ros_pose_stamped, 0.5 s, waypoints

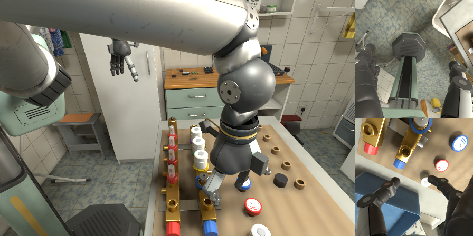R 246 -667 152, 0 0 -100, 98 -19 0, 50, tips 0 -35 145, 23 103 129, 0 33 147, -23 101 131. L 408 -46 239, 0 0 -100, 0 -100 0, 126, tips 0 76 145, 23 -74 147, 0 -74 147, -23 -74 147. Base. Camera 6 -771 482, 60 61 -52, 69 -72 -4
right_pose: {position: {x: 0.2462, y: -0.6671, z: 0.1515}, orientation: {x: 0.771, y: 0.637, z: 0.002, w: 0.002}}
right_gripper: {position: 0.0498}
right_thumb: {thumb_x: 0.0000, thumb_y: -0.0347, thumb_z: 0.1449}
right_index: {index_x: 0.0230, index_y: 0.1025, index_z: 0.1293}
right_middle: {middle_x: 0.0000, middle_y: 0.0328, middle_z: 0.1466}
right_ring: {ring_x: -0.0230, ring_y: 0.1006, ring_z: 0.1310}
left_pose: {position: {x: 0.4079, y: -0.0464, z: 0.2390}, orientation: {x: -1.000, y: 0.000, z: 0.001, w: 0.001}}
left_gripper: {position: 0.1261}
left_thumb: {thumb_x: 0.0000, thumb_y: 0.0757, thumb_z: 0.1449}
left_index: {index_x: 0.0230, index_y: -0.0741, index_z: 0.1465}
left_middle: {middle_x: 0.0000, middle_y: -0.0741, middle_z: 0.1465}
left_ring: {ring_x: -0.0230, ring_y: -0.0741, ring_z: 0.1465}
base: {forward: 0.0000, left: 0.0000, turn_left: 0.000}

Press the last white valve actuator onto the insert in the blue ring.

right_pose: {position: {x: 0.2722, y: -0.7450, z: 0.0822}, orientation: {x: 0.881, y: 0.472, z: 0.001, w: 0.002}}
right_gripper: {position: 0.0501}
right_thumb: {thumb_x: 0.0000, thumb_y: -0.0351, thumb_z: 0.1444}
right_index: {index_x: 0.0230, index_y: 0.1020, index_z: 0.1297}
right_middle: {middle_x: 0.0000, middle_y: 0.0322, middle_z: 0.1463}
right_ring: {ring_x: -0.0230, ring_y: 0.1026, ring_z: 0.1289}
left_pose: {position: {x: 0.4085, y: -0.0472, z: 0.2386}, orientation: {x: -1.000, y: 0.000, z: 0.001, w: 0.001}}
base: {forward: -0.0001, left: 0.0000, turn_left: 0.000}
